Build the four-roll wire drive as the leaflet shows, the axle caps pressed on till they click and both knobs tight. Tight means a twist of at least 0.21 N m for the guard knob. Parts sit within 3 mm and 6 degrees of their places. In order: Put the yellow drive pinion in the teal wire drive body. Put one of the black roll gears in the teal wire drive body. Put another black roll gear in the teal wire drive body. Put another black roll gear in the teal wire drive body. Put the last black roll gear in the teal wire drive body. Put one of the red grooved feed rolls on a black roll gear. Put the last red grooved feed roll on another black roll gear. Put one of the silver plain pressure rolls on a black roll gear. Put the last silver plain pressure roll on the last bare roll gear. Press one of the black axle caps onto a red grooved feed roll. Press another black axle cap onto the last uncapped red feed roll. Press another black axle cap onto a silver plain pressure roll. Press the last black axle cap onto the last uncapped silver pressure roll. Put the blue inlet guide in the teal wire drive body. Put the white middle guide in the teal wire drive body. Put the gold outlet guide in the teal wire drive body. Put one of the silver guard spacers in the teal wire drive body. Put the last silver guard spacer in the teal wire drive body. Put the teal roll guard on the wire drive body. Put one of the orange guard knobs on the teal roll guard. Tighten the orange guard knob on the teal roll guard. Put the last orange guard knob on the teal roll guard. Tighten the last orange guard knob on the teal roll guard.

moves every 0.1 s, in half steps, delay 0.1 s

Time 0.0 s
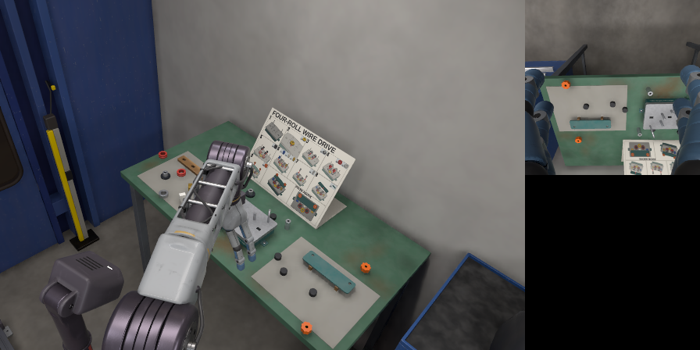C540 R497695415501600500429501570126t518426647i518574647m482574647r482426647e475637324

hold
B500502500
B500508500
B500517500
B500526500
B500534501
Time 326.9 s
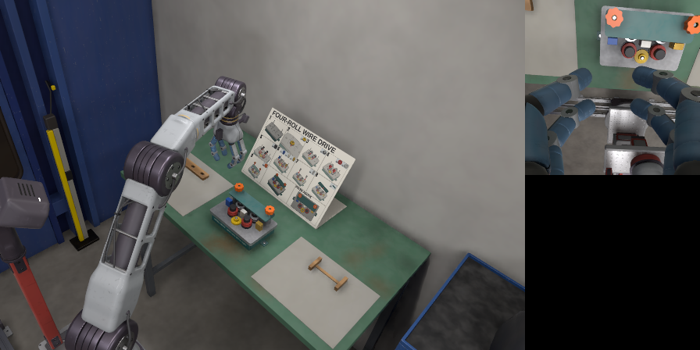C540 R492717523501600500578499437038t518473646i518527647m482527646r482473647e453659437

done
